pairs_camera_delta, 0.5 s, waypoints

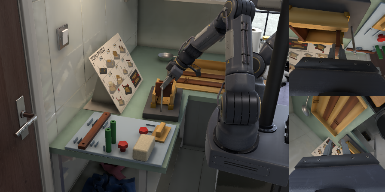R 363 -291 1688, -43 60 67, 42 79 -44, 29. L 87 -48 1577, -57 70 44, -15 44 -89, 9. Base. Camera 1598, 3 -89 -45

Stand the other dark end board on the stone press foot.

R: position x=+0 y=+0 z=+0 | L: position x=-1 y=+45 z=+22 grip=-1 | base forward=+0 left=+0 turn_left=+0.0
